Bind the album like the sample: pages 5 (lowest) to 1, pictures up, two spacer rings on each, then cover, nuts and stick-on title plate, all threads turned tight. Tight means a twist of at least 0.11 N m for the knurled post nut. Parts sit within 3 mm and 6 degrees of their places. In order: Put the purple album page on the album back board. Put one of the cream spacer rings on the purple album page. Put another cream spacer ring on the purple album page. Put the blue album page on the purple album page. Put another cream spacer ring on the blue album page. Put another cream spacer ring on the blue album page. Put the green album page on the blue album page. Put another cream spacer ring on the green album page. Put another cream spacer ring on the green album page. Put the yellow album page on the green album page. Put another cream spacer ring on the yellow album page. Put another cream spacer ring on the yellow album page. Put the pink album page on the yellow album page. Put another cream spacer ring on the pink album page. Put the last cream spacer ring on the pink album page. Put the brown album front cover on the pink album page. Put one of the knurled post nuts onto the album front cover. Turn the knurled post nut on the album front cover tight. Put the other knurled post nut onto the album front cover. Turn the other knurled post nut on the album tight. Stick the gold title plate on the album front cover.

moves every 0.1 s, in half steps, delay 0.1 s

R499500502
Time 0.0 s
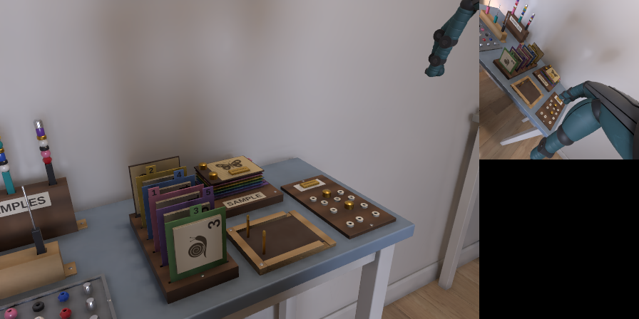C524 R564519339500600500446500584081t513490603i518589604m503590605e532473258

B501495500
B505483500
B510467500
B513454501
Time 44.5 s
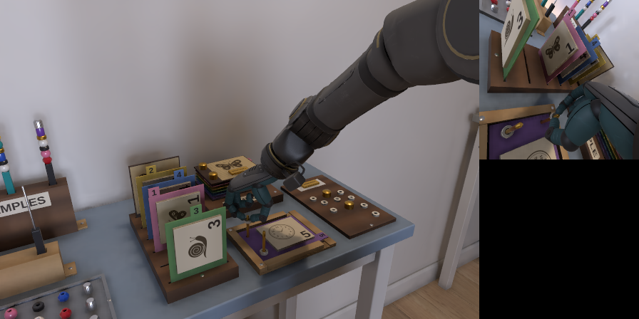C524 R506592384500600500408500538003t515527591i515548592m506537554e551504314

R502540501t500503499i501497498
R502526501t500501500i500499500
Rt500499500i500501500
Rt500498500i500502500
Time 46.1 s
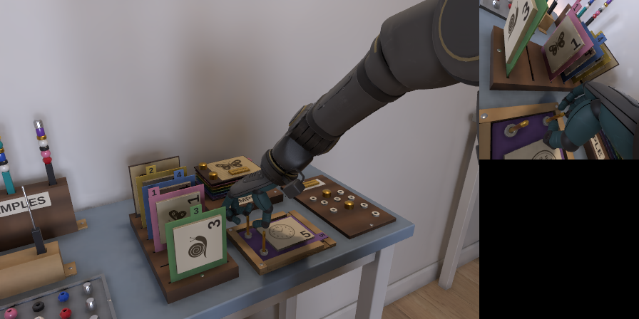C524 R506590384500600500408500538012t515522591i514557592m506537562e552504313

R502448501
R500468500
R500484500
hold
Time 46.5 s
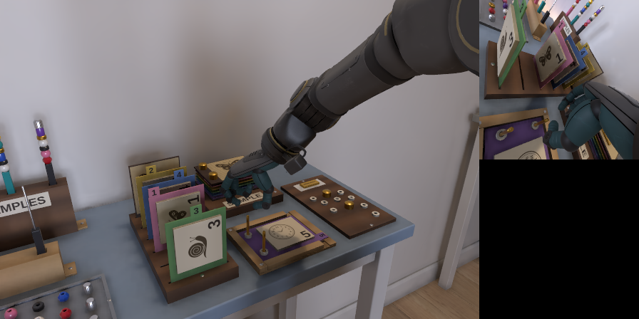C524 R506583384500600500408500538012t515522591i514557592m506537562e552503310

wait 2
Rt500497503i499503504m499500503
Rt500489510i500513511m499501517
Rt501477513i501525512m498519535
Rt500473510i502524508m498546538
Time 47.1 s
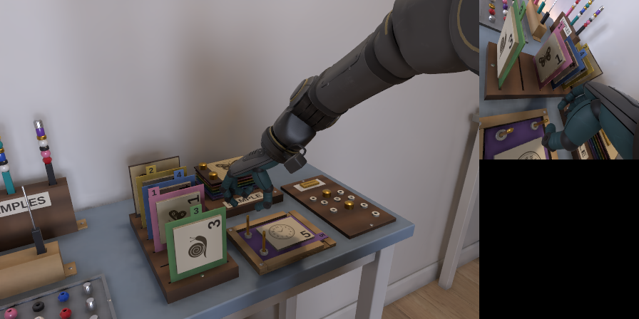C524 R506583384500600500408500538031t515511600i514571603m504538581e552503310

Rt499479503i504518501m499545524
Rt498490499m500534508
Rt498495499m500517500
hold
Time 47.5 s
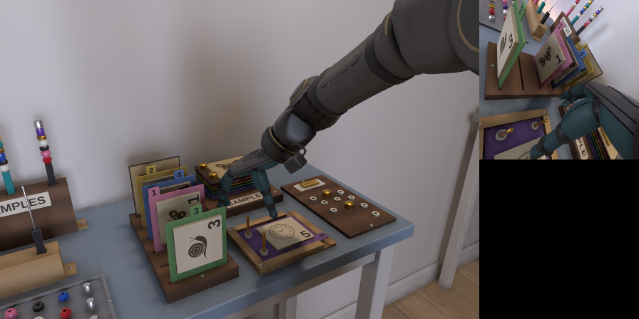C524 R506583384500600500408501538081t513490603i518589604m503587606e552503310

hold
R498484511500502500500t500502501i500494501m500497500
R493468522500506500500t500508501i500489501m500491500
R480444530502516501500t500513501i500486501m500488500
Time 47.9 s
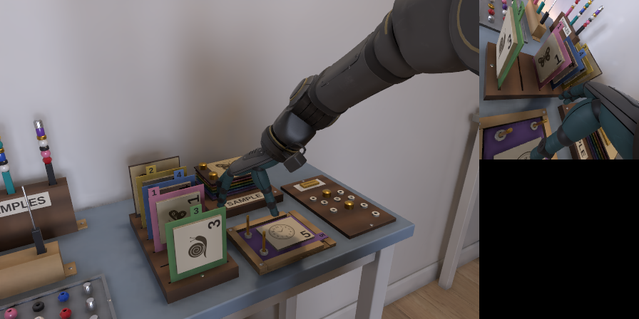C524 R505581385501600500408501539080t513491604i518583605m503585605e552503310

R467428531501526503500t500512501i500488500m500488500
R448410527501536503500i500489500m500488500
R431398523502542501500t500505499i500489500m500488500
R415396515502548501500t500503498i500488500m500488500
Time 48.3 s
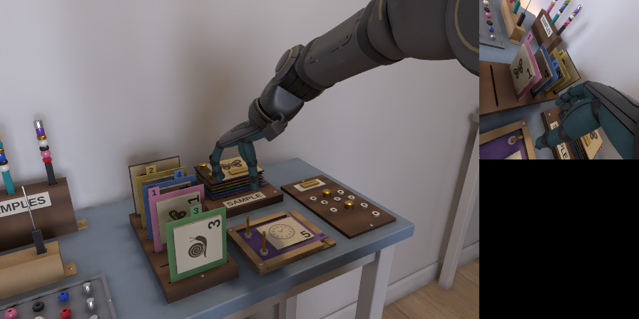C524 R498568390500600500416500554052t513504605i518568606m503570605e550502308

R405402506503550502500t500507499i500488500m500488500
R397422491502556504500t500510500i500494500m500489500
R398446480502558504500t500511500i500495500m500495500
R415488469502554504500t500511500m500496500
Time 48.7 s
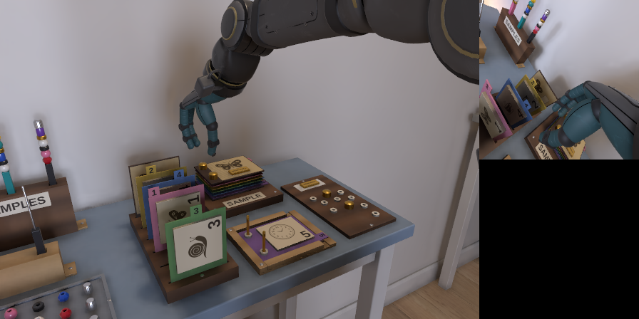C524 R482554389499600501436499577031t513514605i518557606m503557605e545502306

R438522463503544502500t500501500
R465544467502530501500t500504499i500496499m500497499
R483546474t500504500i500500499m500500499
R495532487t500504500i500499500m500499500
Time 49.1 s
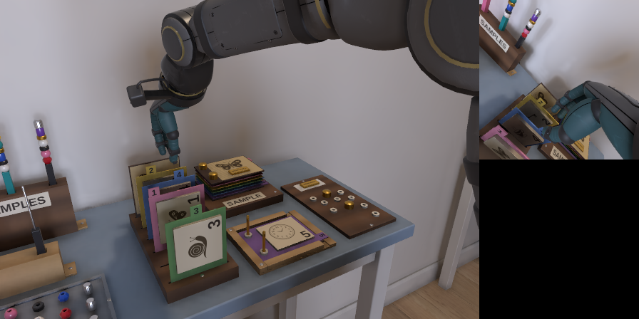C524 R474559384499600503453497588022t513519604i517554605m503555605e541502303

Rt500506499i500498499m500499500
R501504498t500501500i500501501m500501501
Rt500501500m500501500
hold
Ri500501500
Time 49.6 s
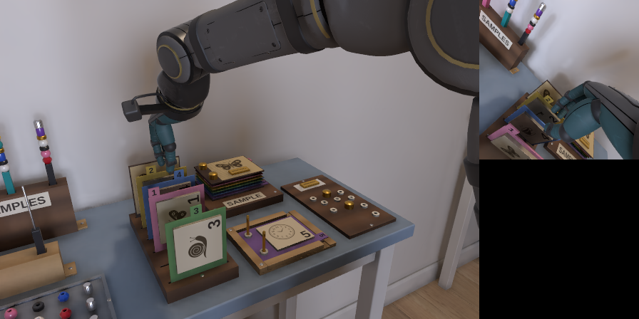C524 R473561383499600503453497588020t513523604i518555606m503555605e541502303

R500508500
R499522502
R499536502
R501546503
R502550501
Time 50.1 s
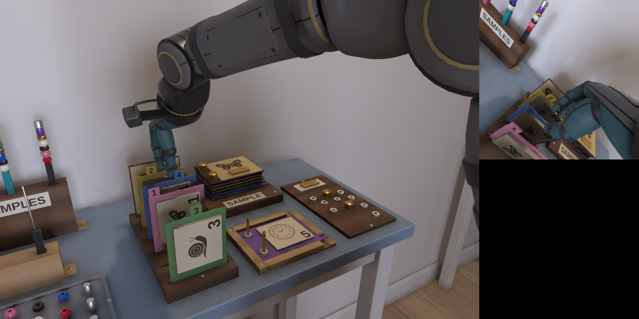C524 R473566383499600503453497588020t513523604i518556606m503555605e540503303

R502546501
R502534501
R502520501
hold
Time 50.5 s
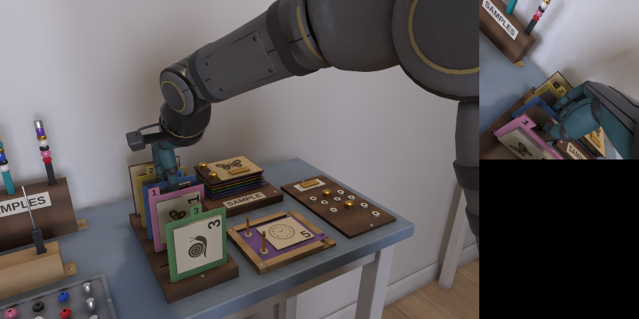C524 R473572383499600503453497588020t513523604i518556606m503555605e539503304

hold
Rt500505500i500494500m500495500
hold
Ri500494500m500495500
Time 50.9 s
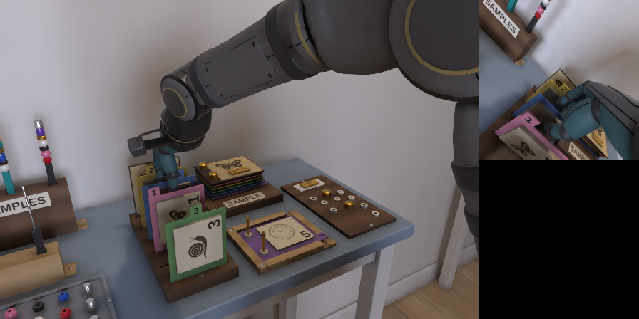C524 R473572383499600503453497588016t513525604i518553606m503553605e539503304

Rt500504500i500494500m500495500
Rt500504500i500494500m500495500
Rt500504500i500493499m500495500
Rt500501500i500496499m500495500
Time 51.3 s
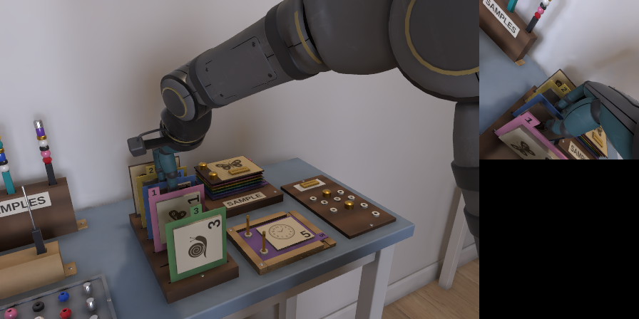C524 R473572383499600503453497588005t513529605i518547606m503547605e539503304

Rt500502500m500499500
Rt500506498i500495498m500499499
Rt501511496i499493497m501498498
Rt501512496i499492497
Rm500497498
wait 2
R500480500
R503462502
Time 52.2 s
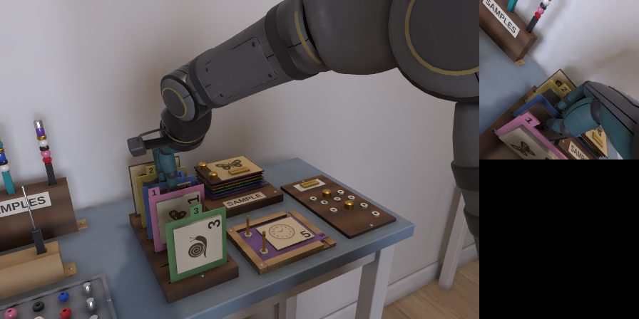C524 R473572383499600503453497588003t513530604i518545606m503546605e539503304

R514448507
R530448516
R558446525
R585444531
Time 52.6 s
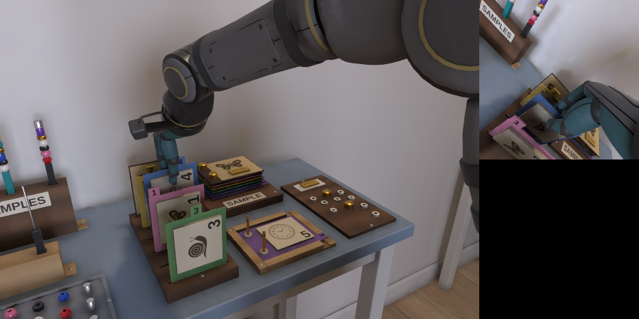C524 R476565384499600503453497588003t513530604i518545606m503546605e542502303

R610446531
R617456526497502501500
R609470521488512504500
R595484516476522508500
